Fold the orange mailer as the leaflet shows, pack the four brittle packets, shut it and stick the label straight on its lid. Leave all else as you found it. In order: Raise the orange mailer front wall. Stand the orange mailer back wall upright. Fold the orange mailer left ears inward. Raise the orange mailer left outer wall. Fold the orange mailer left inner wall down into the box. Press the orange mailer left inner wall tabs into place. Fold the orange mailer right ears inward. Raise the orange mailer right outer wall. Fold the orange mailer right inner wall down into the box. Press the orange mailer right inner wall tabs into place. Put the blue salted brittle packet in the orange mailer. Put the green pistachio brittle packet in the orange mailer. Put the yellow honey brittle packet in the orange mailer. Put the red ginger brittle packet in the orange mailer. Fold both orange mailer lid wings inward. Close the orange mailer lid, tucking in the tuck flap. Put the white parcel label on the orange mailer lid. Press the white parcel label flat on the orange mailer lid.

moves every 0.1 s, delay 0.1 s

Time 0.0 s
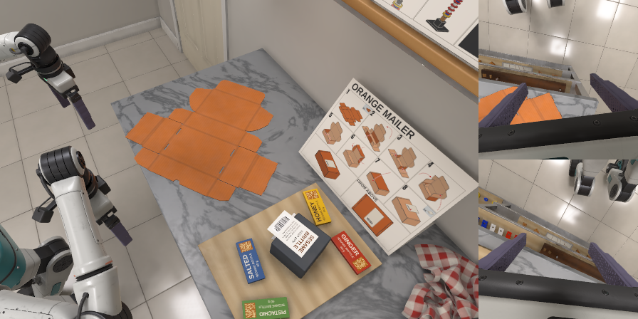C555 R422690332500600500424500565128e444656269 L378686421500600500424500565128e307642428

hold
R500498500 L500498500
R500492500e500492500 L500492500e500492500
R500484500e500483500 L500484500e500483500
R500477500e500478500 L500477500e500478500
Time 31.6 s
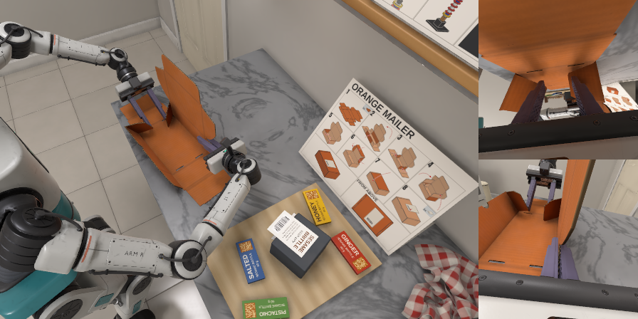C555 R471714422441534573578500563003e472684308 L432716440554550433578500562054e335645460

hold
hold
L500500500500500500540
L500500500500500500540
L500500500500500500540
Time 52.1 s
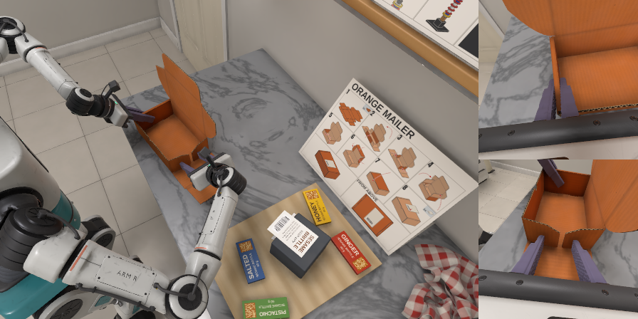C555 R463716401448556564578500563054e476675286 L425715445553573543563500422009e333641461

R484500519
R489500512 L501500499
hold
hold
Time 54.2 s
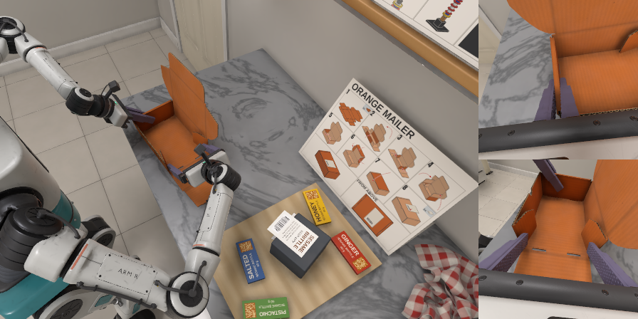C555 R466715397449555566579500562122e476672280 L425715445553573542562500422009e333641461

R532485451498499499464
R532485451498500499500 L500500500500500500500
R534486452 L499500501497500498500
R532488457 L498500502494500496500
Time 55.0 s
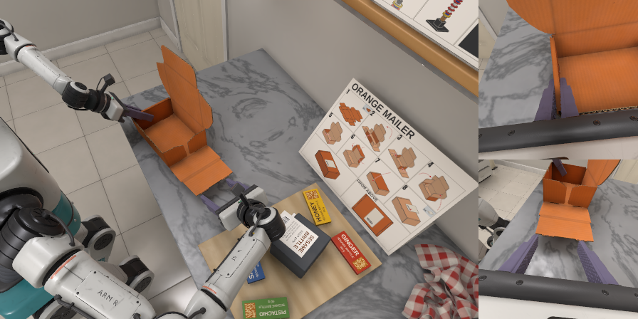C555 R486706367449557564579500562080e474658265 L424715447563572531561480423009e318644462

R482513524502500502500 L499499502493500494500
R472519534503500502500 L500499501496500496500
R470520538504500502500 L500500500
R473518534504500503500
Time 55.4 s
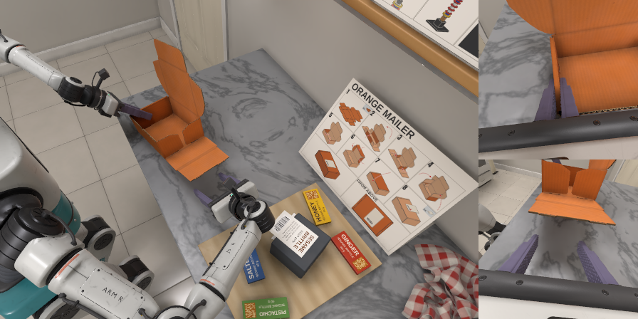C555 R477712378447554566578500562080e474667271 L423714447568569524559468426009e312645461

R482512523 L500500499502500501500e505495501
R491506512 L501500499504500503500e513494501
R497502505 L502500498508500506500
R499500502 L502500497511500508500
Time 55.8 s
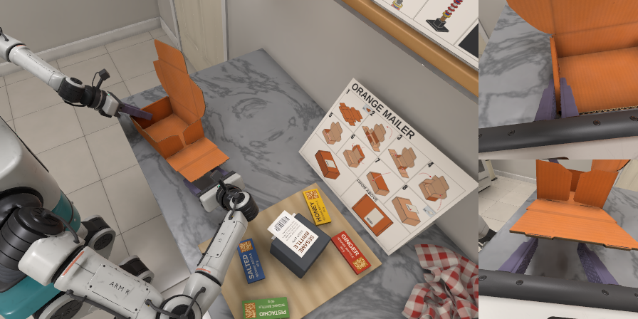C555 R470717387446550567578500562080e474672275 L423715447565571527560474424009e317643462

R500498500499500499500 L503499496511500509500
R500498500 L503500497510500508500
R500498501499500499500 L502501497509500507500
R499498501498500499500 L501501497507500506500
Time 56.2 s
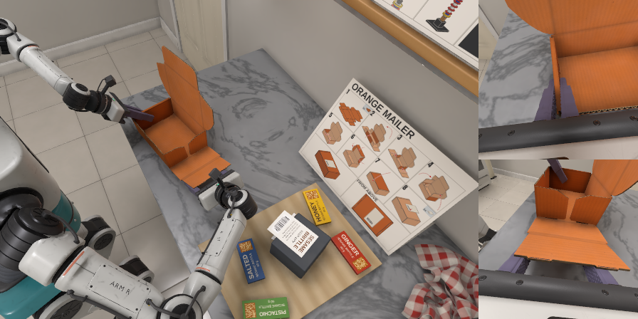C555 R470716387447552567578500562080e474671275 L425714446556573539562493422009e330642461

R500498500
L500501500
L500501501502500501500
hold
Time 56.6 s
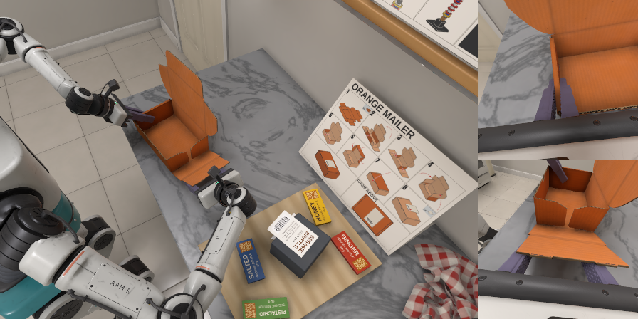C555 R470716387447553566578500562080e474670275 L425714445554573541562498422009e332642461

hold
hold
R497496504497500498500
R495492509494500495500
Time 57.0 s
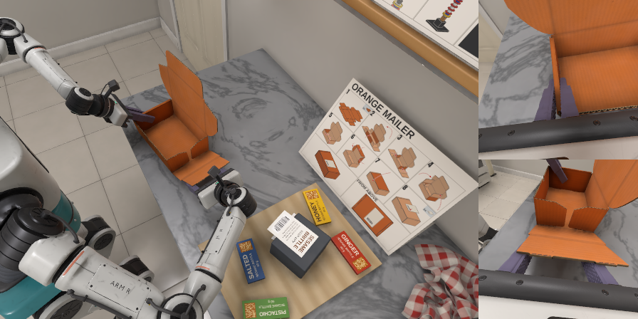C555 R470716387447553566578500562080e474670275 L425714445554573542562499422009e332642461

R492489511491500493500
R490488512490500492500
R490489512490500492500
R490491512489500492500
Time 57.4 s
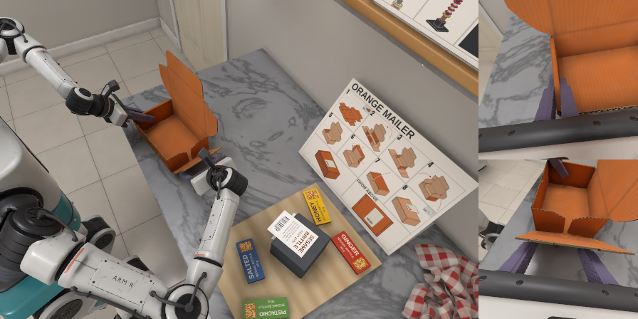C555 R467711392454568557578500562080e479667282 L425715445554573542562499422009e333642461

R491493512489500492500
R492494511490500492500
R494494507491500493500
R497491503493500494500
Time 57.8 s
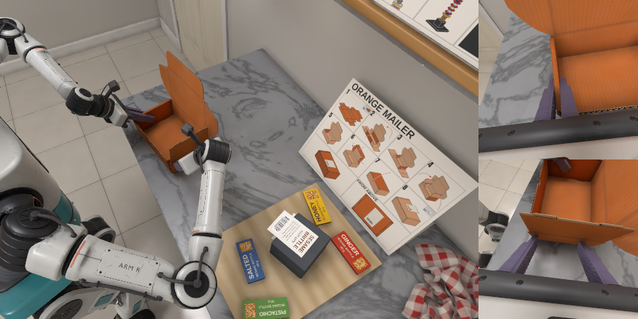C555 R463708397464581545578500563080e482665294 L425715445553573543562500422009e333642461

R499483501493500495500
R499476502493500495500
R496474505493500494500
R494476508493500494500
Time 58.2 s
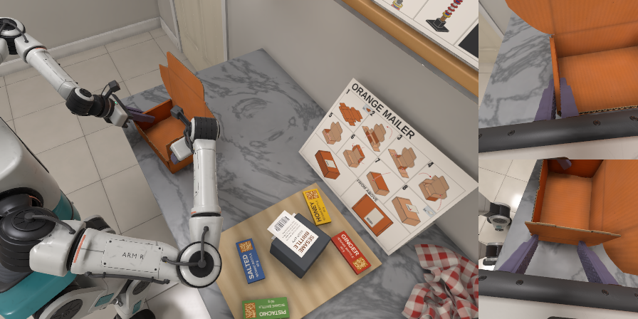C555 R462700398471589536578500562080e484660303 L425715445553573543562500422009e333642461

R490485513493500495500
R486497517493500495500
R486507518491500493500
R486513517490500492500
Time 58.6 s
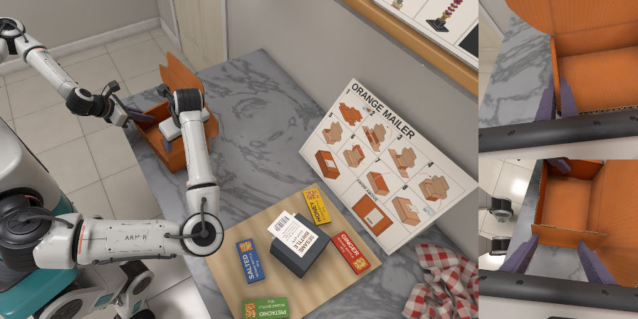C555 R458695403479594526578500563080e483656319 L425715445553573543563500422009e333642461

R488517515490500492500
R490519512490500492500
R493521509492500494500
R496521506495500496500
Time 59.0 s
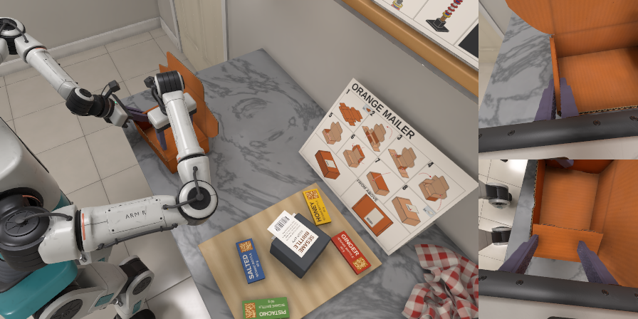C555 R453702409492599510578500562080e479655334 L425715445553573543563500422009e333642461

R499521502497500497500
R501521499497500498500
R503519496497500498500
R504519494495500497500
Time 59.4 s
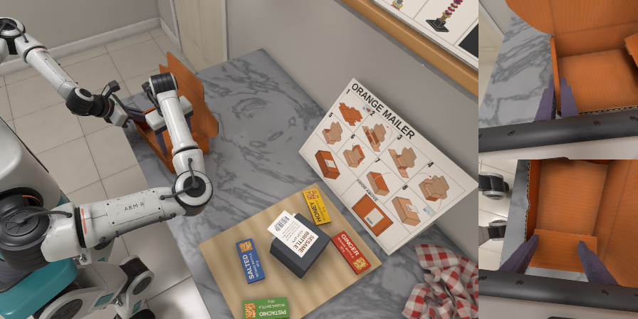C555 R453710410497600505578500562080e477657336 L425715445553573543563500422009e333642461

R503525495494500496500
R502529497493500495500
R504520495
R508506491
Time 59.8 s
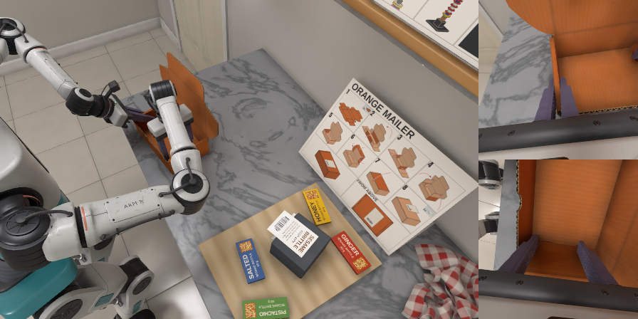C555 R454721408503600496578500562080e475660339 L425714445553573542562500422009e333642461

R510499488
R512498485
R513499484
R513501484
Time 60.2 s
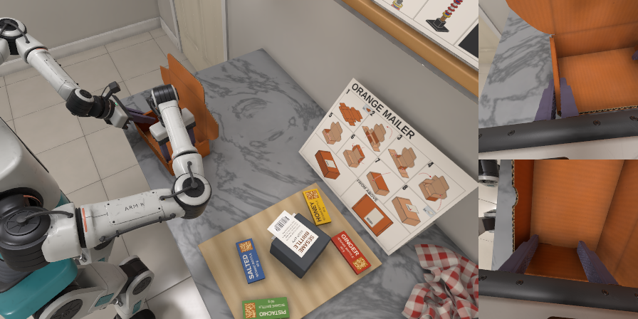C555 R456719405501600498578500562080e477659335 L426714443554573542561500421009e335642460

R512502486
R510502489
hold
hold
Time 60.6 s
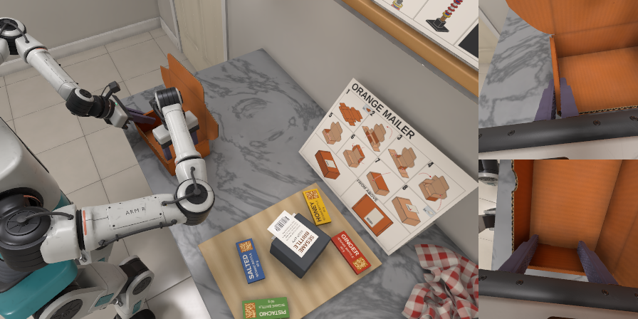C555 R458719402502600498579500562080e478659332 L426715443554573541561499421009e334642461

R503502497
R501503499
R500504501
R499504501
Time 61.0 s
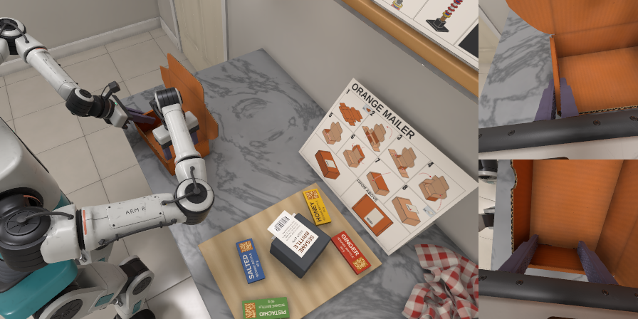C555 R458720403502600497579500562080e478660334 L426715444554573542562499421009e333642461

R499504502
R498503503
R498502503
R498501503500500499500
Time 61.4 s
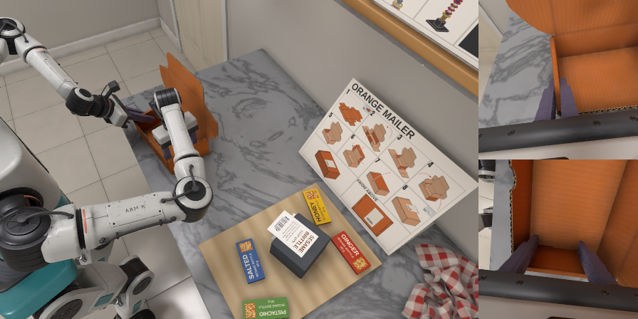C555 R457722404503600496578500562080e477660335 L425715445553573542562500422009e333642461

R499498505502500496500
R501493508505500493500
R504487509513501488500
R507482509521503484500
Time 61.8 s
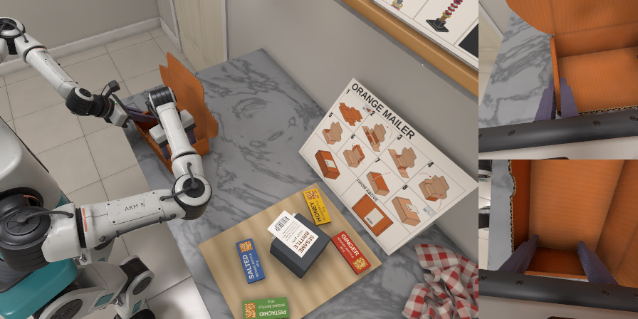C555 R457720407511599502578490562080e478659334 L425715445553573542562500422009e333642461

R508480508525504483500
R508480507526505483500
R509483504522506483500
R511486500516506484500
